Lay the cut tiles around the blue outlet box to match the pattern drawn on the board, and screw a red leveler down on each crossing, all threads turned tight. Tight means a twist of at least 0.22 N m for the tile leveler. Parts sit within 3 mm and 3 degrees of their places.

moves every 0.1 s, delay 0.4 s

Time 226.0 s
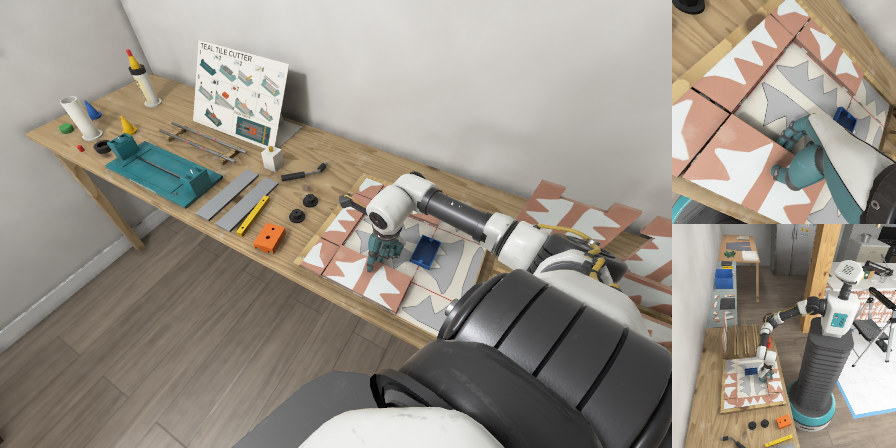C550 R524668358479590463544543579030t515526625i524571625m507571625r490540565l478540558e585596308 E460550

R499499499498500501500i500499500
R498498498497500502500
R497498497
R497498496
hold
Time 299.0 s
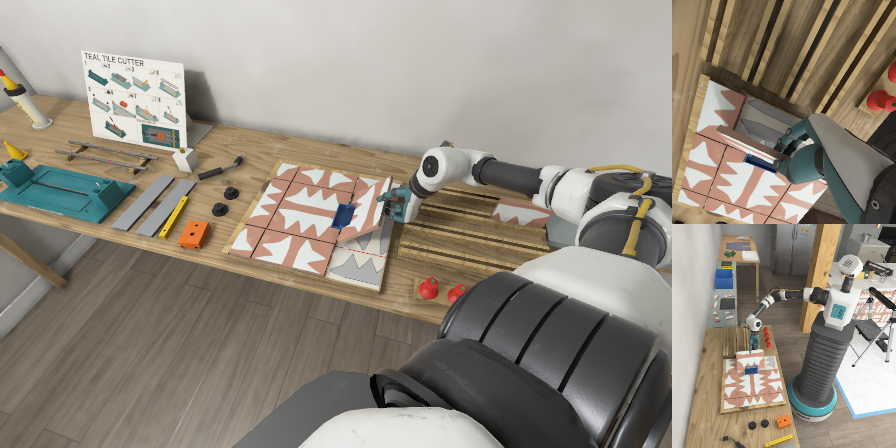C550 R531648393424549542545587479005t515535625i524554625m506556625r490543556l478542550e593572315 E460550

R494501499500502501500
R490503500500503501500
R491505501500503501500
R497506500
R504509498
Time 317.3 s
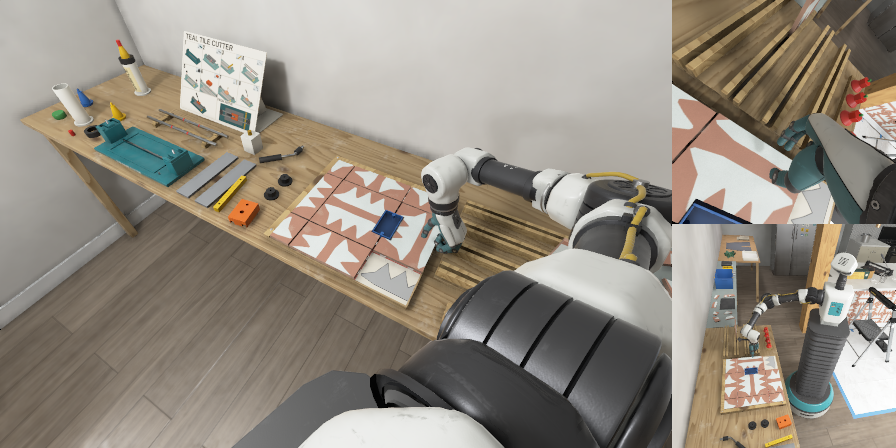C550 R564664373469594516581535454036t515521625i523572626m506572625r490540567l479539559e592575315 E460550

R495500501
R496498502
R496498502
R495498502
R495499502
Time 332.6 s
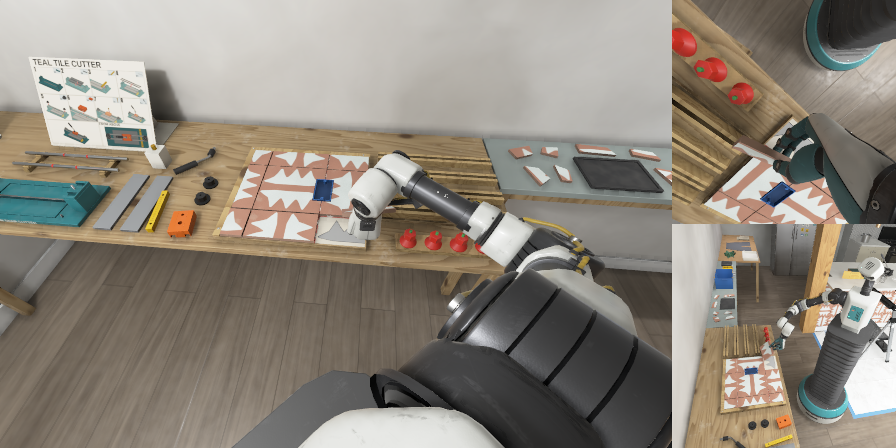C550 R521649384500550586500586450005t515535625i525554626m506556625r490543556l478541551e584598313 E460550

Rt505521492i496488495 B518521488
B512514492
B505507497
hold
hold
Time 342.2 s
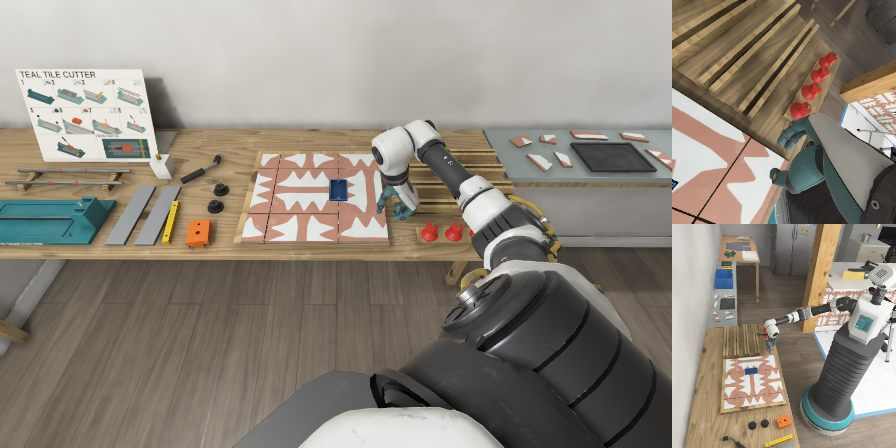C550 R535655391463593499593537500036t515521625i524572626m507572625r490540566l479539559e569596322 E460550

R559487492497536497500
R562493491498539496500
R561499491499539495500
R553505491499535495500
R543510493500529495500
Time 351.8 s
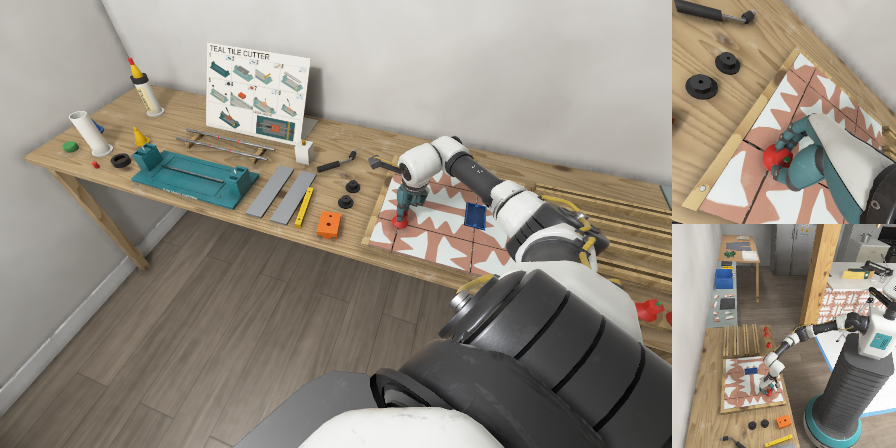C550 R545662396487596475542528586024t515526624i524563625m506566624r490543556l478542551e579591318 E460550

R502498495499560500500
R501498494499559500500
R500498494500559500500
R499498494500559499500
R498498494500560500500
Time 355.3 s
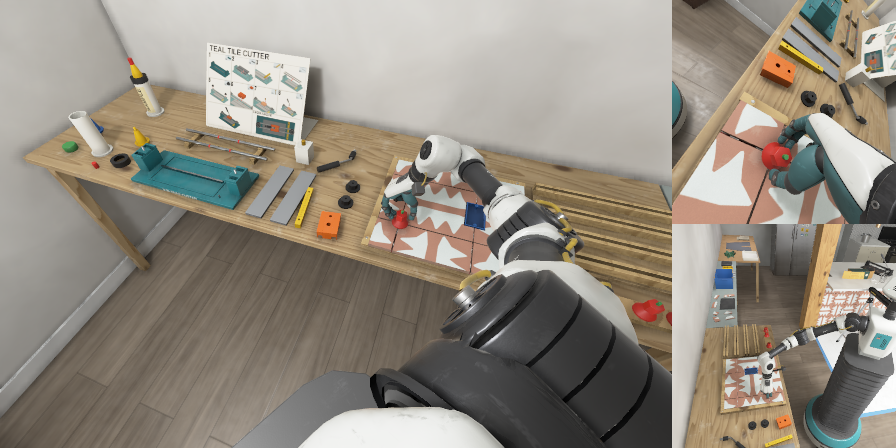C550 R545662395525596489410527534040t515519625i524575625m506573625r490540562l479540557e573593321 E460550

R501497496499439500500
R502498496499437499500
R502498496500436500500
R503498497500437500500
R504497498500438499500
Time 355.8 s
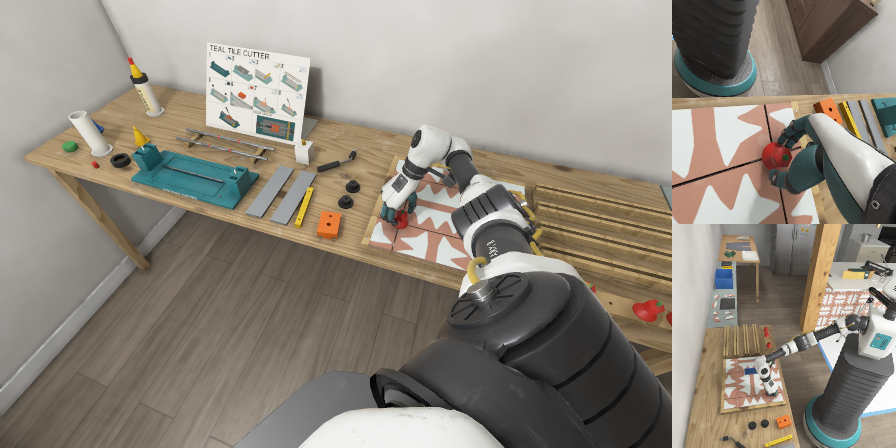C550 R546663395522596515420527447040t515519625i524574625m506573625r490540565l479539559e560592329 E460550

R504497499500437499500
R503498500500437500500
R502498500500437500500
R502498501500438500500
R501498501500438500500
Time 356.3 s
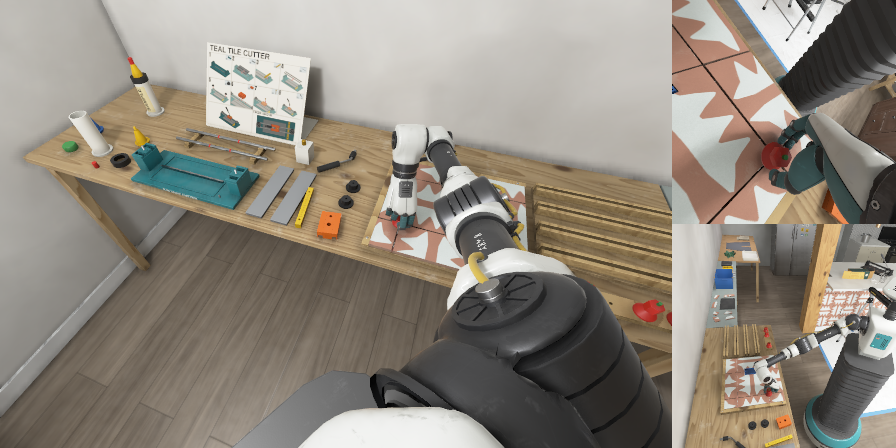C550 R546662395497596527510527404040t515519625i524574625m506573625r490540566l479539559e554592332 E460550

R501498502500437500500
R499498502500438500500
R499498502500437500500
R498498501500437500500
R497498501500438500500
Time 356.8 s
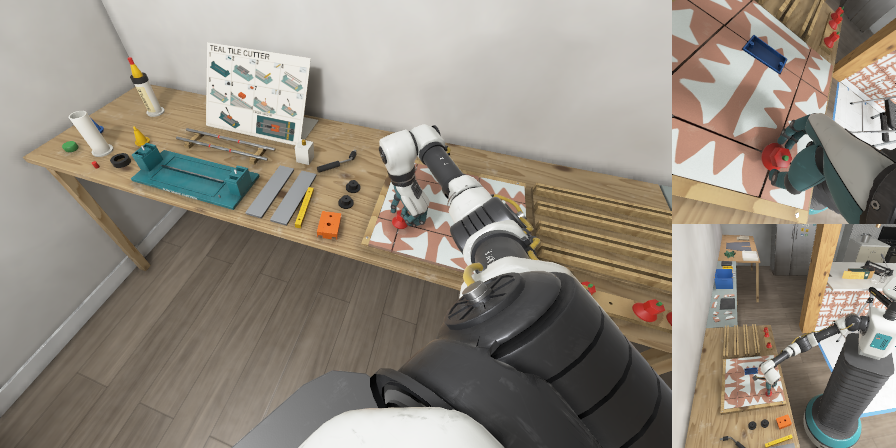C550 R546662395474596510589528465040t515519625i524574625m506573625r490540566l479539559e563597325 E460550

R497498501500443500500t500505500i500496500m500495500
R498498500500463500500
R499498499500484500500t500505500i500496500m500495500
Rt500505500i500496500m500495500
Rt500504500i500496500m500498500
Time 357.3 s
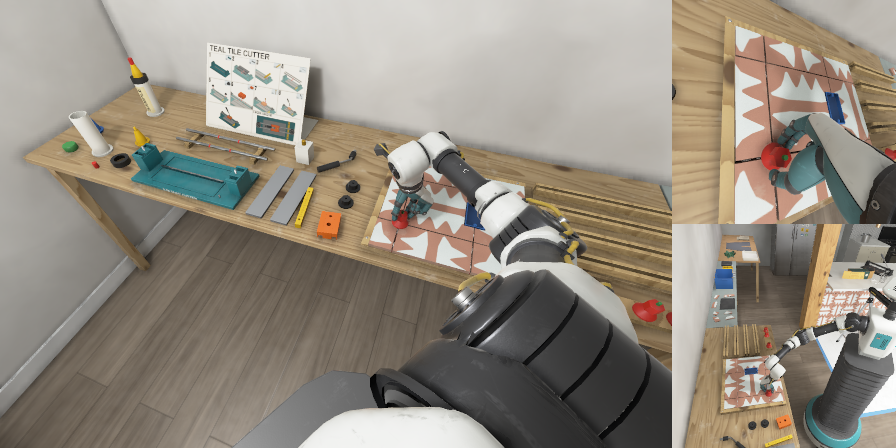C550 R546662395479596481573528562040t515519625i524574625m506573625r490540566l479539559e576593319 E460550

Rt499505500i500501500m500501500
Rt500503499i500499500m500498499
Rt500508498i499496499m500495498r500500498l500501498
R500499499500515500500t501512496i499492498m500491497r500500497l501500497
R501499498500538500500t501513496i499492498l501501497
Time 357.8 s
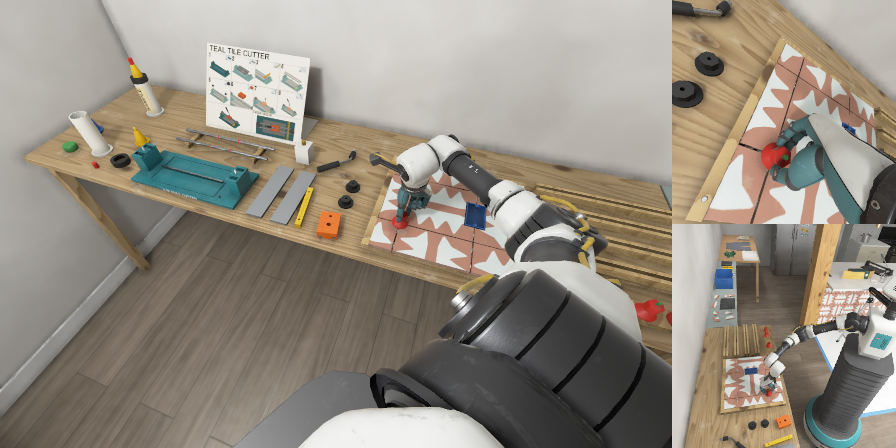C550 R546662395486596475548528583028t515526625i524569626m506568626r490540566l479539559e579591318 E460550

R501498497500556500500r500500497l501501497
R501498497500563500500t502514497r500500497
R501498496500563500500l500500498
R500498496500563499500r500500497l500500498
R499498496500563499500
R499498496500563500500r500501497l500501498
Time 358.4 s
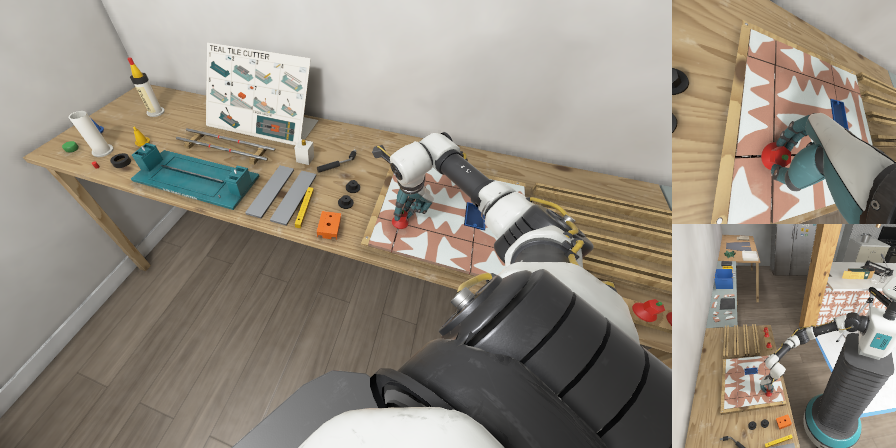C550 R546662395477596484579528555026t515527624i524568625m506567625r490540562l479540556e575594319 E460550

R498498496500562500500
R498498496500563500500
R497498497500563500500t502514496r499501499l500501499
R497498497501563500500
R497498498501562500500
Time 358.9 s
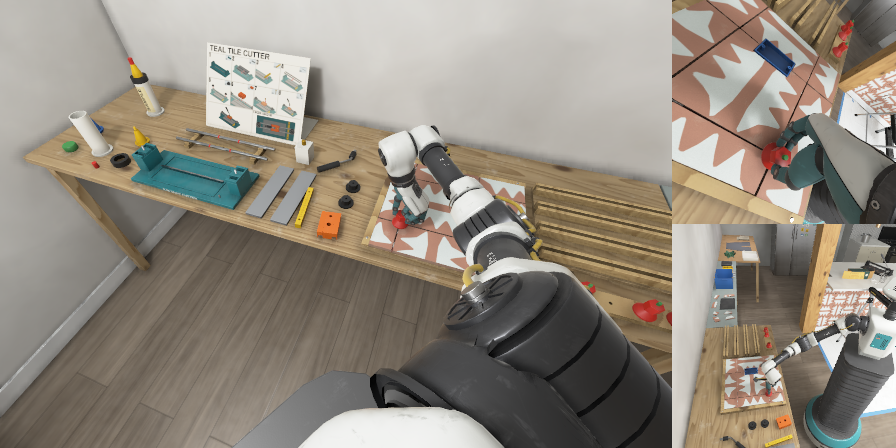C550 R546663395475596512585528456025t515527624i524568625m506567625r491540558l479540553e562597325 E460550

R497498498501563500500r500501499
R497498499500563500500
R497499499500564500500
R497499500501563500500
R498498500501562500500
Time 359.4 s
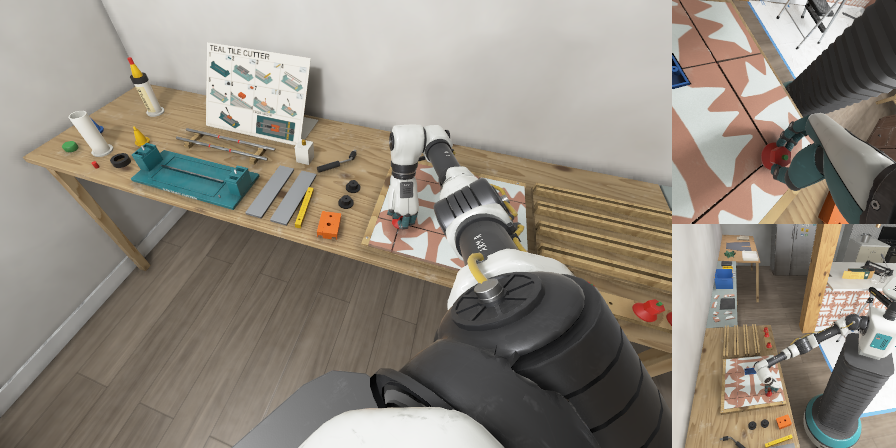C550 R546663395500596527500527404025t515527624i524568625m506567625r490542557l478542551e554591332 E460550

R499498501501559500500
R499498501501557500500
R499498501501555500500
R500498501501553500500
R500498501500552500500
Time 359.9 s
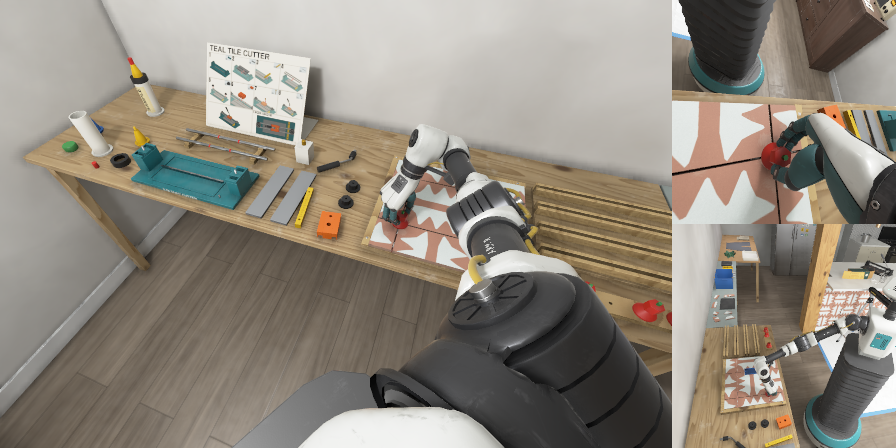C550 R546663395524596512415527455026t515527624i524568625m506567625r490542556l478542551e561592329 E460550

R500498500500549500500
R501498500500547500500
R501498500500544500500t502511497i499495499m500494499r500501500
R500498500500529500500t501504499i500498499m500498499
R500498499500512500500t500499500i500501500m500501500r500499500
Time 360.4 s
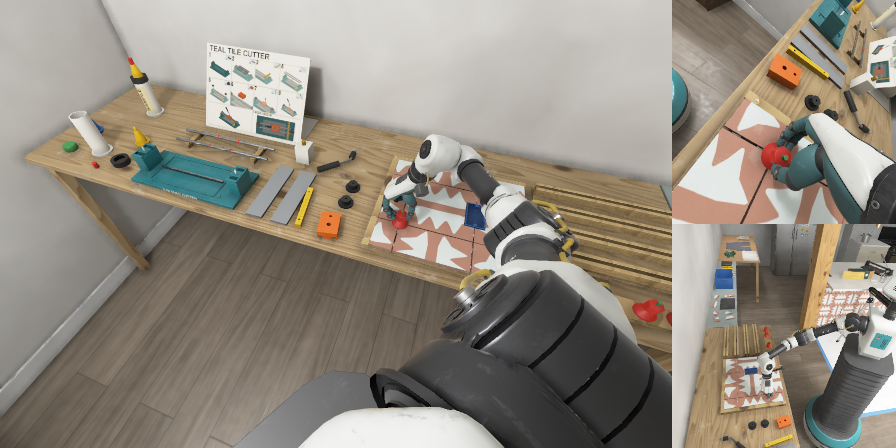C550 R545663395524596487414528542025t515527624i524568625m506567625r490542556l478542551e574593320 E460550

Rt500497500i500503500m500503500r500499500
R499498498500498499500t500495500i500505500m500505500
R498499498500484499500t500494500i500506500m500505500r500498502l500500502
R498499498500467500500i500502500r500499506l501498505
R498498498500456500500t500498500r500500505l500499503
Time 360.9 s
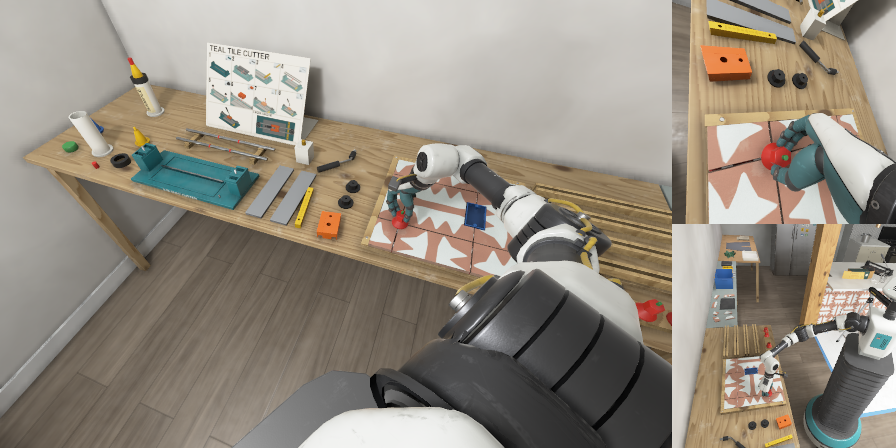C550 R546663396513596476451528583027t515526624i524569625m506568625r490543556l478542551e580591317 E460550

R498498497500453500500r500500504l501497504
R497498497500451500500l501498503
R498499496500448500500r500500502
R499498496500446500500r500500502l500500502
R500498496500443500500r500500502
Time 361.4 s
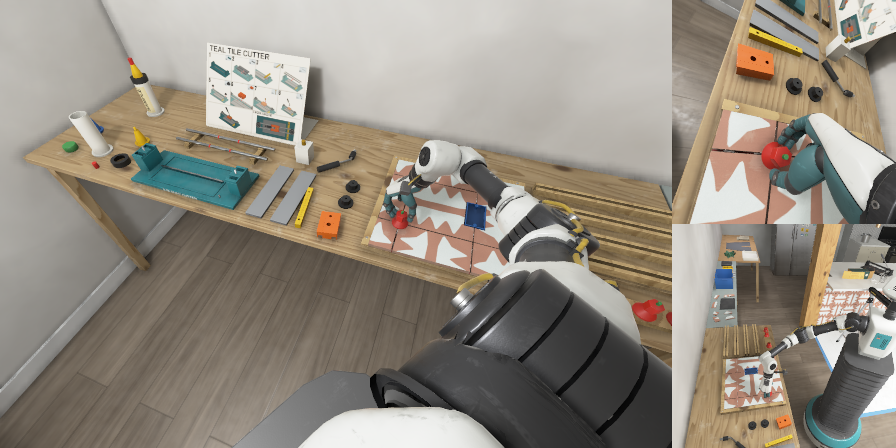C550 R546663395522596483424528559039t515520624i524574625m507574625r490541561l479540555e577592319 E460550

R500498496500441500500r500500502
R501498496500441499500l500501501
R501498496500442499500
R502497496500442499500
R503498496500442500500
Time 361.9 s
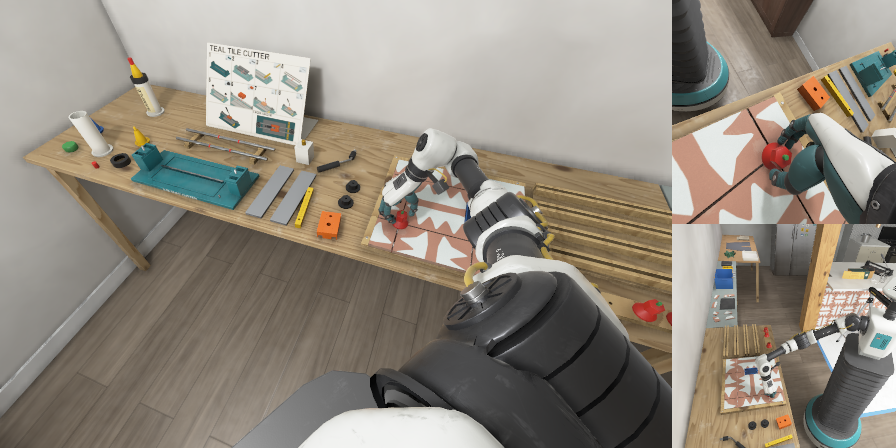C550 R546663395526596506406527478039t515520624i524573625m507574625r490540564l479538559e564593326 E460550

R504497498500441500500
R503497499500441500500
R502498499500441499500
R502498499500445499500t500505500i500496500m500495500
R502498499500461499500
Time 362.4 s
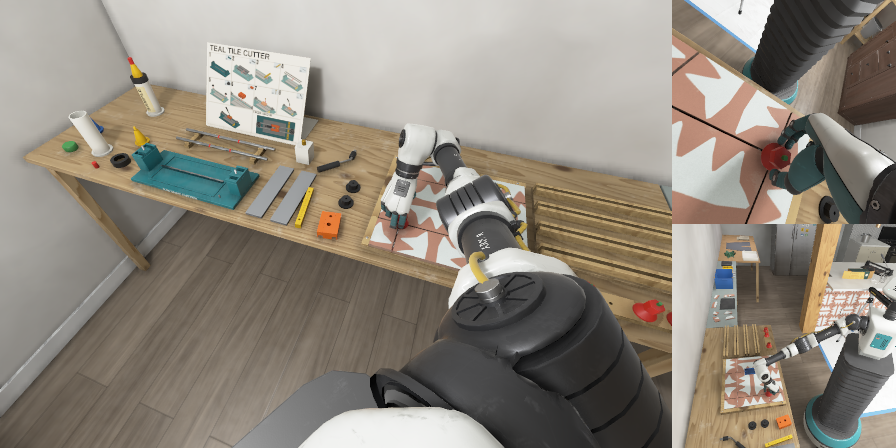C550 R546663395508596526469527409039t515520624i524573625m507574625r490541566l479539560e555591332 E460550

R501498499500482500500t500505500i500496500m500495500
Rt500504500i500496500m500495500
R499498498t500504500i500496500m500495500
Rt500499500i500499500m500499500
Rt500505499m500498499
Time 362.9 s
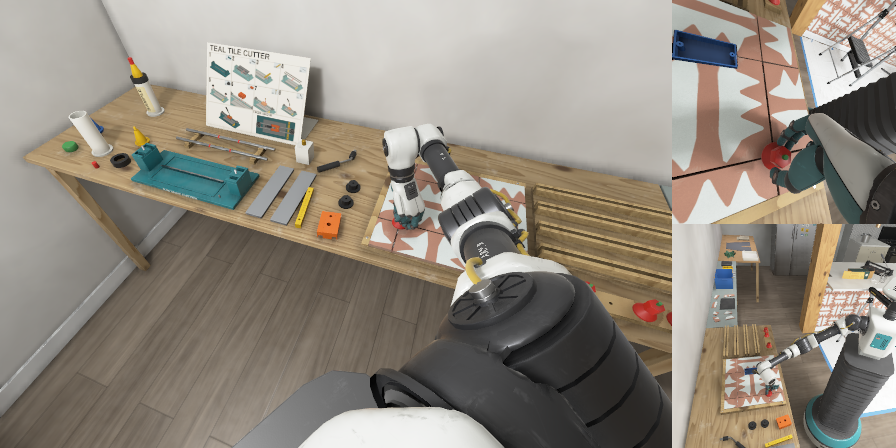C550 R546663395484596523555527421032t515523624i524570625m507570625r490541566l479539560e557595329 E460550

R499498499t501511497i499497499m499496498r500500497l500500498
R499498499500502500500t501519495i499493498m499492497
R499498498500508500500t502527490i498487496m499487494l501500497
R498498497500521500500t503529489i498486496m500486494r500500497
R497498497500540500500t503529489i498486496m500485494l501501498
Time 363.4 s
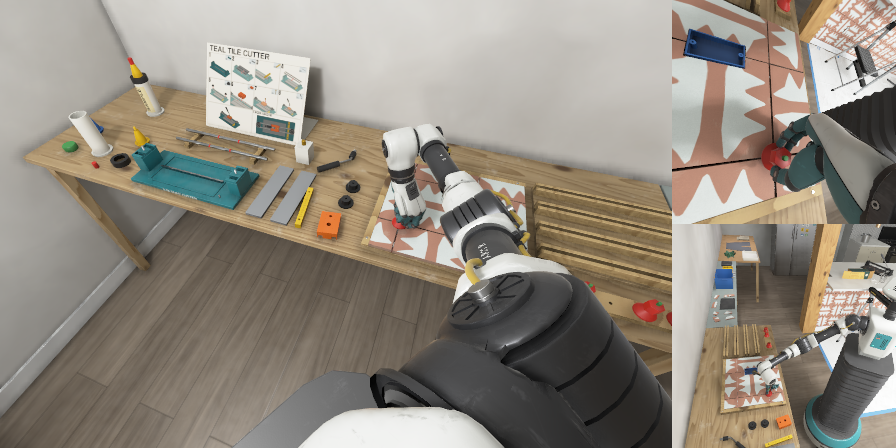C550 R546663395483596522557528423027t515525624i524568625m507567625r490541566l479539560e557595328 E460550

R497498497500555500500r500500497l500500498
R496498497501563500500r500500497l500500498
R496498498501563500500l500500498
R496498499501563500500r500501497l500501498
R497498500501562500500
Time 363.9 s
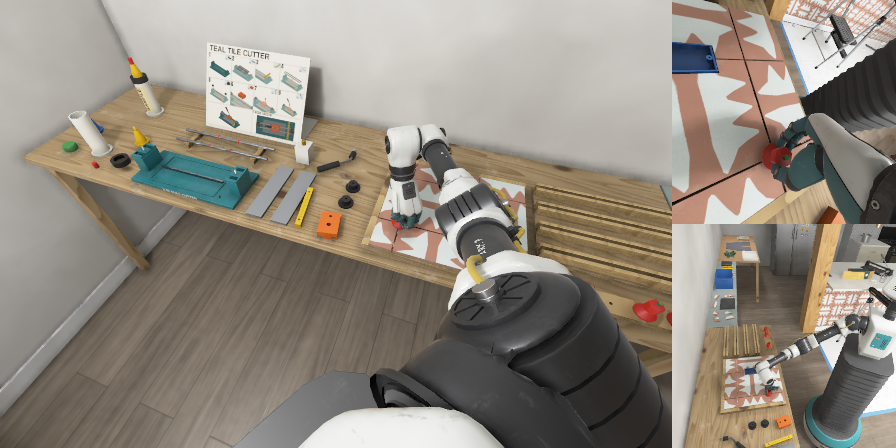C550 R546663395493596526525527407023t516528624i524566625m507566625r490541561l479540556e555593330 E460550

R497498500501562500500
R498498501501561500500t502529489r499501499l500501498
R498498501501559500500
R499498502501555500500
R499498502501548500500
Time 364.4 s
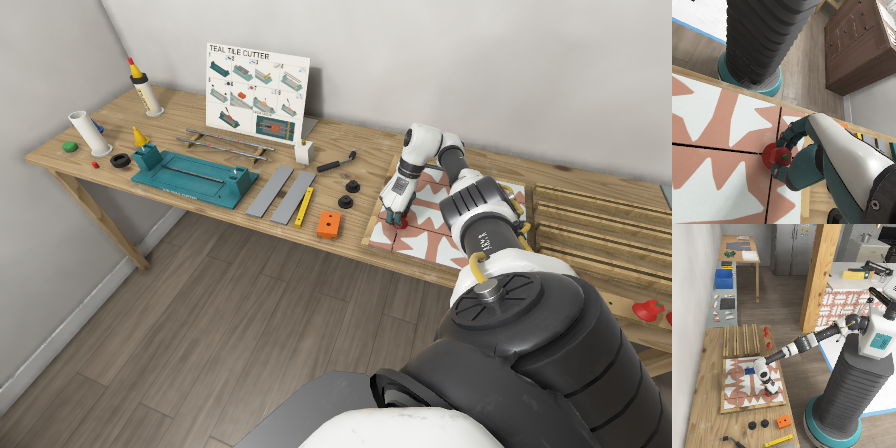C550 R546663395520596518429527434023t516528624i524566625m507566625r491541557l479541553e556590332 E460550

R499498502501538500500
R500498502501528500500t510529489r500501499
R500498503501521499500
R500498502501515499500t516529489i498490497m497482493
R501498502501510498500
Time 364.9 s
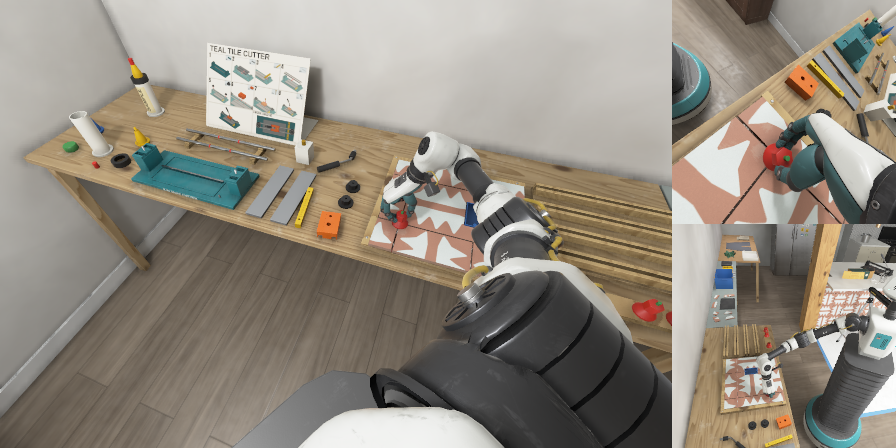C550 R545663395526596494405527516023t508528623i524565624m508568625r490542556l478542551e569594324 E460550

R501498502501507498500t518530489
R500498500500507499500
R499498498500507499500i497489496m500488495
R499498498500507499500
R499498498500506499500t516530488i497488496
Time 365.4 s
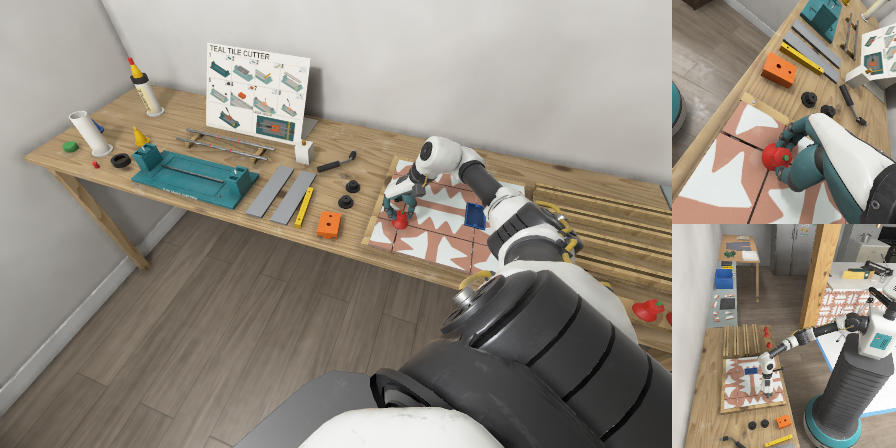C550 R545663395524596488413527542021t509528623i524564624m506565624r490543556l478542551e574593320 E460550

R499498498500506499500
R499498498500507499500
R499498498500507499500t518530488
R499498498500507499500
R499498498500507499500
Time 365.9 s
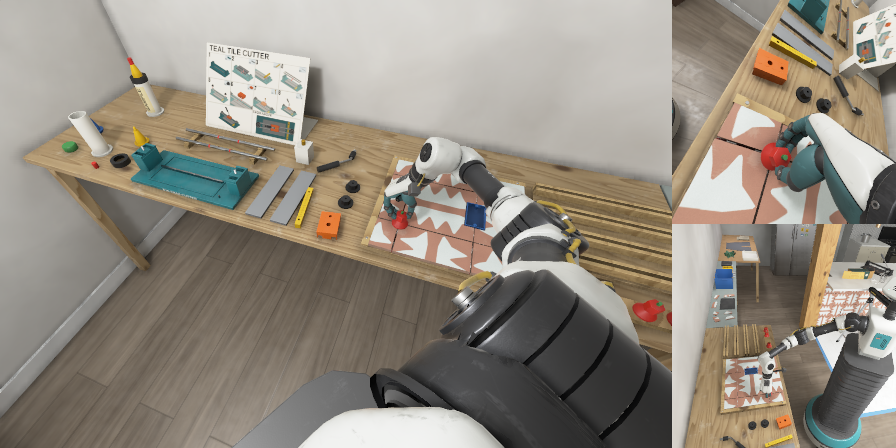C550 R545663395522596485418527550020t509529623i524564624m506564624r490543556l478542551e575593319 E460550

R499498498500507499500t520530488
R499498498500507499500
R499498497500507499500
R499498497500508499500
R499498498500508499500
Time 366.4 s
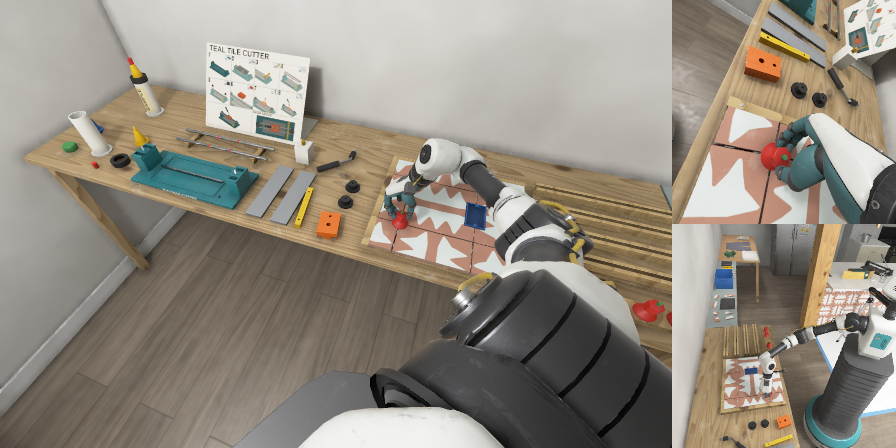C550 R545663395521596483424527559020t509529623i524564624m506564624r490543556l478542551e576593319 E460550

R499498498500508499500t521530487i497487495
R499498497500507499500
R498498497500507499500
hold
R498498498
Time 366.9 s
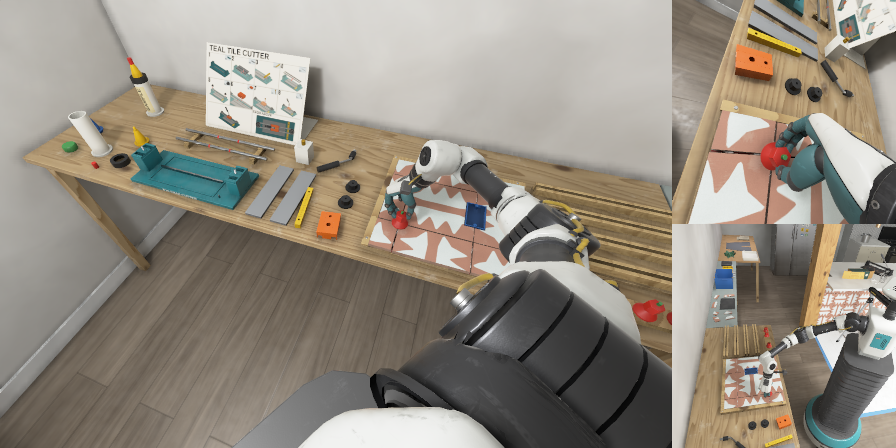C550 R545663395519596480430527566020t508529623i525564624m506564624r490543556l478542551e578592318 E460550

hold
Ri496486495
Rt519529489
Rt511514496i498494498m499494498
R498498497500501499500t501500500i501500500m500501500
Rt501498500i501503500m500502500
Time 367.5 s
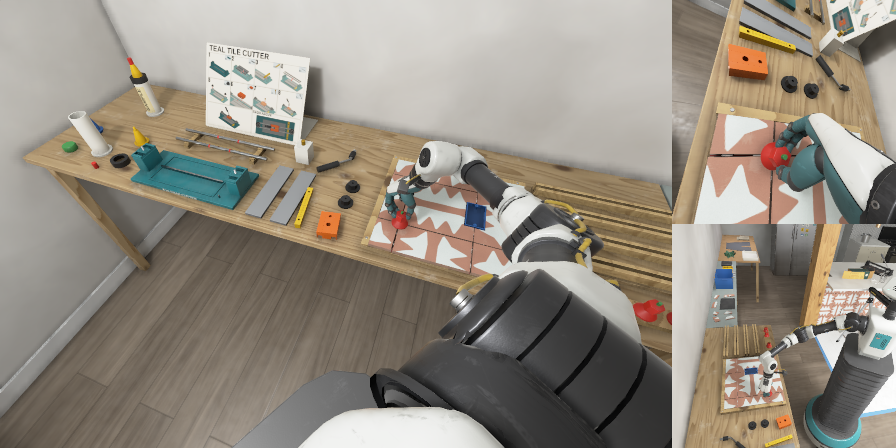C550 R545663395518596479434527570019t508530623i525564624m507564624r490543556l478542551e578592318 E460550

R499498498500500499500t502496500i500505500m501504500
R499499498500499499500t505488501i500512501m500511501r500498502l500499502
R499499498500498499500t508487501i499510501m500513501r500499504l500499503
R499495499500495499500t507491501i499505501m500507501r500497505l501497504
R500488499500491500500t504498500i499501500r500499506l501499505
R500481499500486500500t501502500
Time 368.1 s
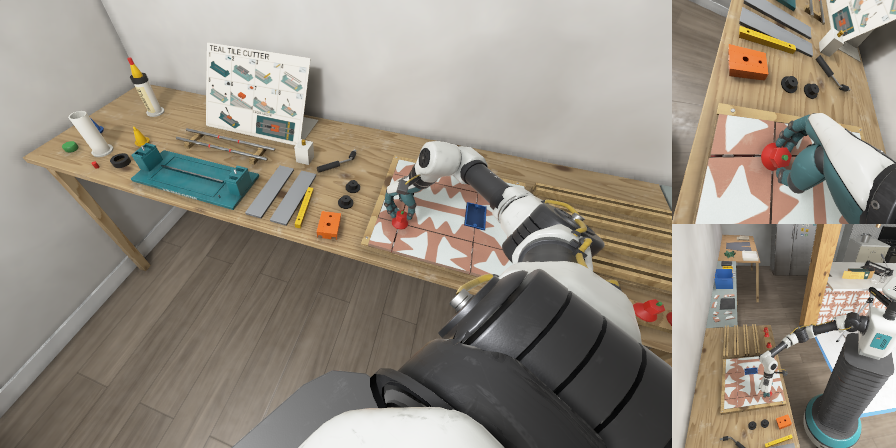C550 R545663395518596480434527570028t507526623i525568624m507568624r490543556l478542551e579592318 E460550

R499475498500481500500m500499500r500501503l500500503
R499471498500478500500t500501500r500500502
R499470498500479500500r500500502l500500502
R499471499500484500500r500500502
R499474499
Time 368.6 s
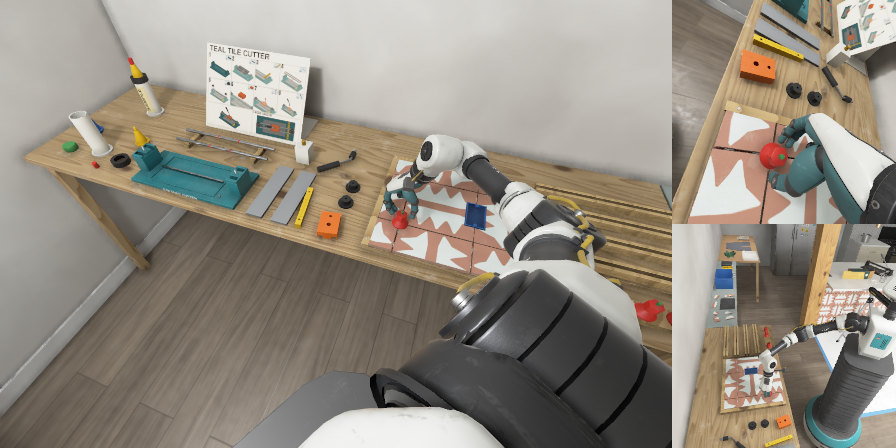C550 R546658395521596483424527559045t514517624i524576625m507577625r490540563l479539557e579590319 E460550

R499481499
R500491498
hold
hold
hold
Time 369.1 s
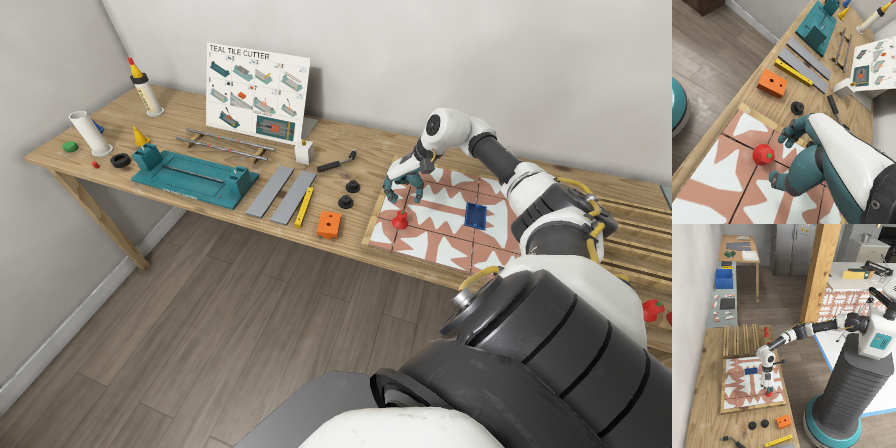C550 R545645395525596489411527538044t514517624i524576625m507576625r490540566l478539559e580585321 E460550

R499498499 B501500495
B502499481
B503497462
R500499499500499500500 B504495447
B505495438
R500498499500500500500 B505495437
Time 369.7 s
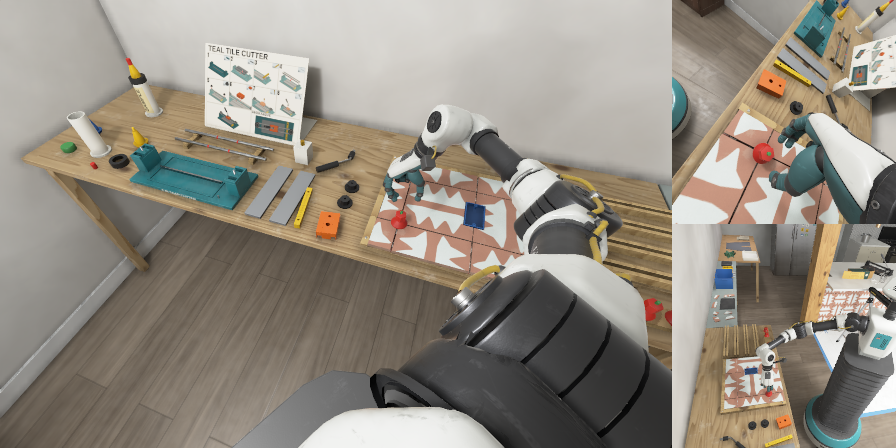C550 R545644395525596489411527538044t514517624i524576625m507576625r490540566l478539559e581583322 E460550

B505495441
B504496451
B503498467
hold
hold
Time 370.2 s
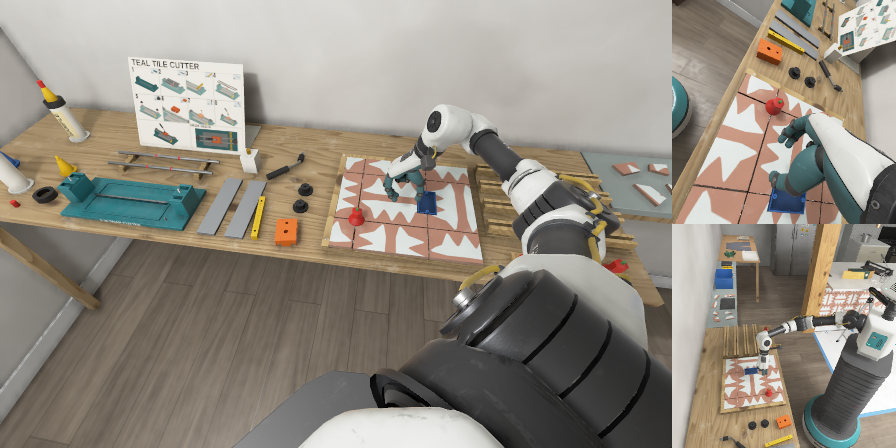C550 R545644395525596489411527537044t514517624i524576625m507576625r490540566l478539559e578584323 E460550

hold
R500499499
hold
hold
hold
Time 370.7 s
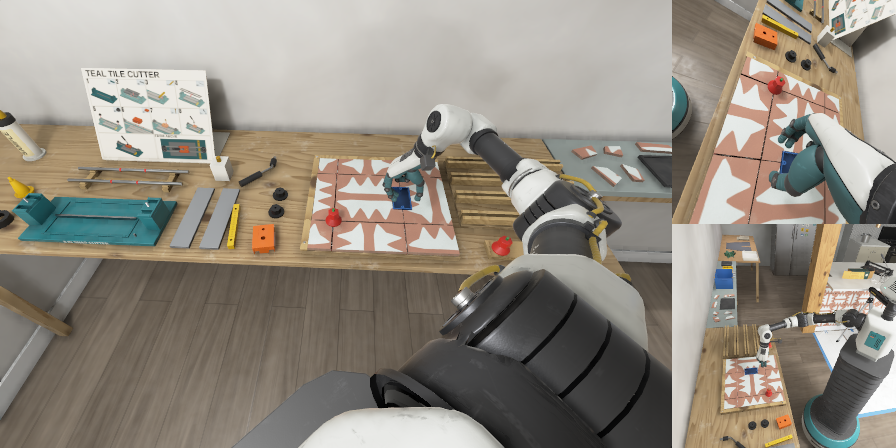C550 R545644395525596489411527537044t514517624i524576625m507576625r490540566l478539559e581583321 E460550

R500499498500499500500t501501500i500499500m500499500
R507501497501494498500t501503500m500498500
R516504495501489495500t501510499i499495500m500495499r500500498l501500498
R527507493502481492500t500504500i499498500m500498500r500499500l501500500
R535509491501474491500t500509499i499495500m500495499r500500498l500500498
R546510489501464489500t500496501i500502501m500502501r500500501l500500501
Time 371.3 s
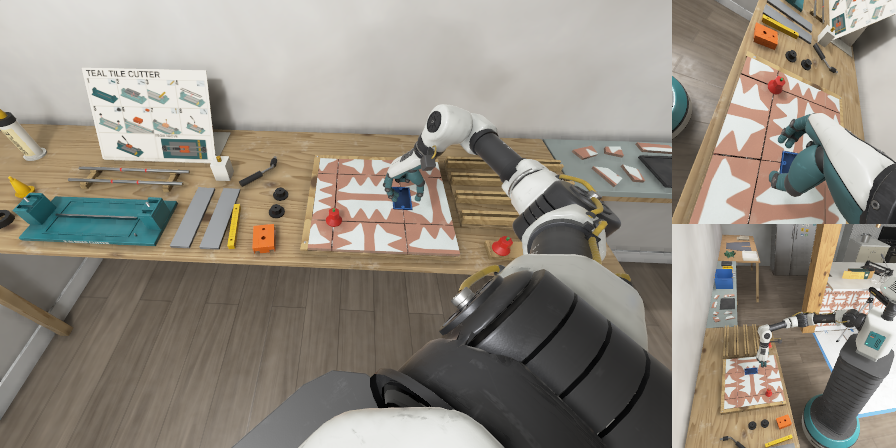C550 R546644395525596489411527537044t515517624i524576625m507576625r490540566l478539559e581584321 E460550

R554511487500457488500i501502500
R559509485499451489500
R558506485497449490500t500497500m500501500
R557502485495447492500
R553500484493447495500
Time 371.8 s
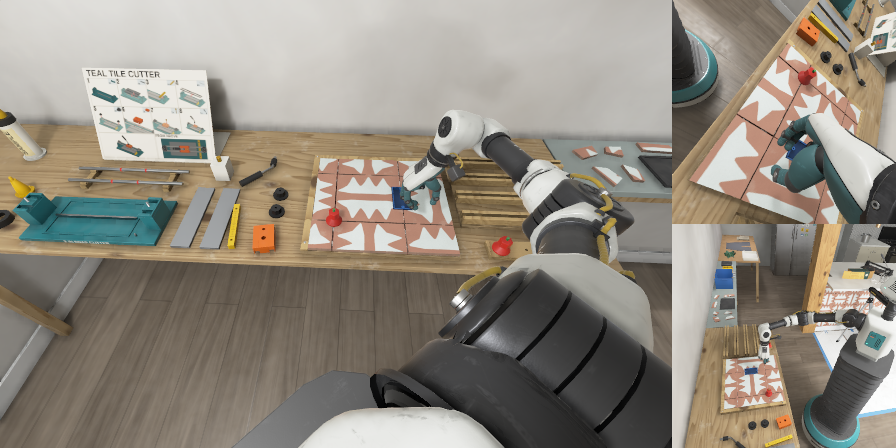C550 R561648393538592503408538504031t515526624i523572625m507571625r490540565l479539558e584581320 E460550

R550497483490447498500
R546494482489448500500
R543491480487448502500
R539488478486448505500
R534491478486451506500
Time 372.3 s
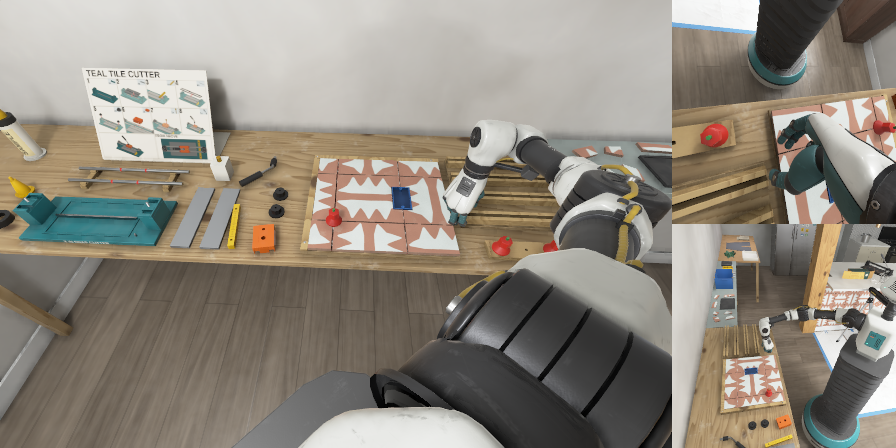C550 R589652388534588534444548432040t515519624i524574625m507574626r490540566l479539559e589574318 E460550

R527501480489458506500
R517513483493469504500
R507521489499483502500
R501520493502493500500
R498511496
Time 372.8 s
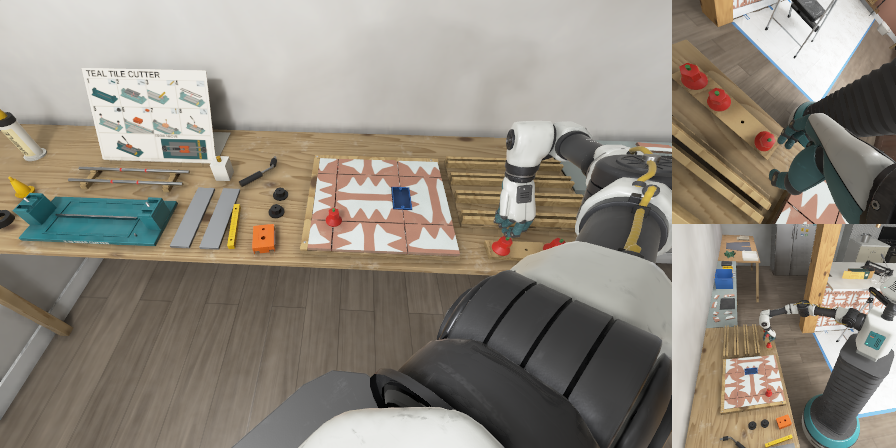C550 R609649380498596529519529406040t515519624i524574625m507575626r490540566l479539559e592567318 E460550

R498501498501500499500
R498497498
hold
hold
R498497498
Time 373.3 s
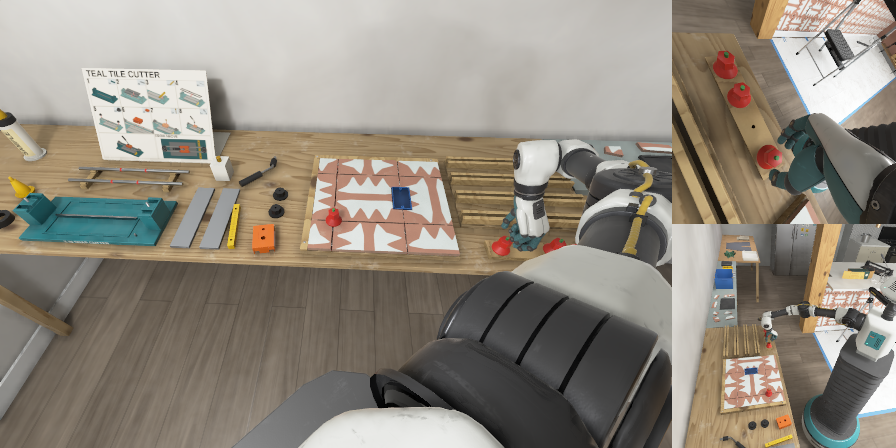C550 R614658375486596523545527415040t515519624i524574625m507575626r490540566l479539559e592571316 E460550

hold
R498499498
R498504497
R498508497501500500500
R498511498
R498511498
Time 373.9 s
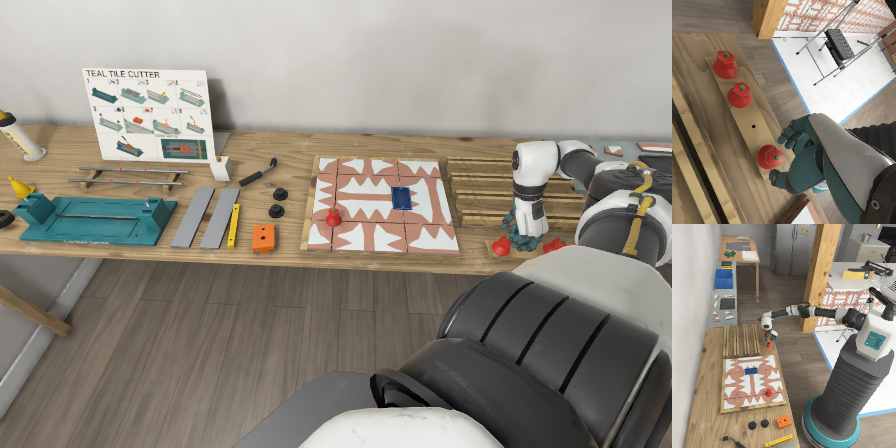C550 R614658376487596524545527415040t515519624i524574625m507575626r490540566l479539559e592571316 E460550

R498510498
R498508498t500505500i500496500m500494500
R498504498
R498501498t500505500i500496500m500494500
Rt500504500i500496500m500494500
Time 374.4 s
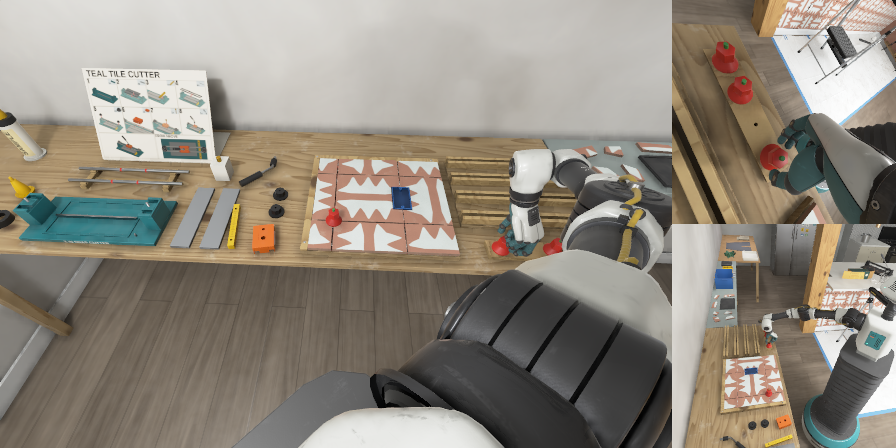C550 R614664375487596524545528415040t515519624i524574625m507575626r490540566l479539559e591576316 E460550

Rt500504500i500496500m500494500
Rt500499500i500496500m500500499
Ri500496500m500501499
R498497498i500495500
Rt500504500i499500500m500498500
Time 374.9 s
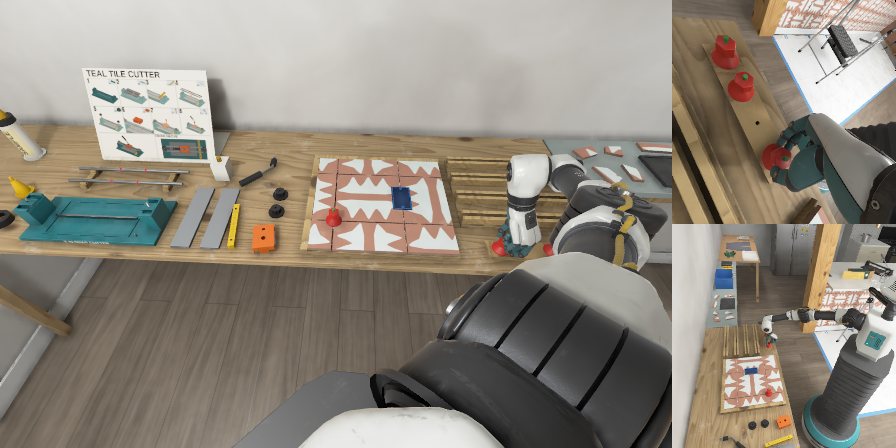C550 R614666376487596524545528415029t515524624i524568625m507567626r490540566l479539559e589579316 E460550

Rt500509498i499499499m499496499r500500498l500500499
Rr500500497l500500497
Ri500497499m500496499
Rt501508499i499495499r500500497l501501497
Rt501509499m500495499r500500497
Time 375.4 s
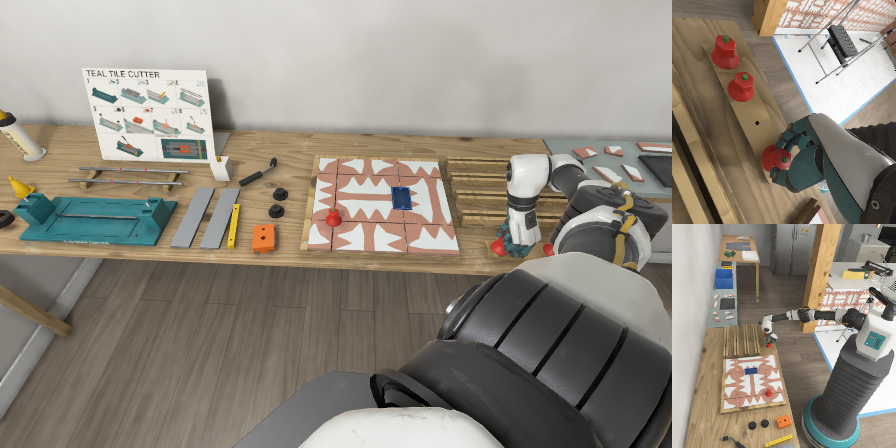C550 R614666376487596525545528415028t515523625i524566626m507566625r490540566l479539559e589579316 E460550

R498497497l501501498
Rt500509498r500500497l500500498
R498497497l500500498
hold
Rr500501498l500501498
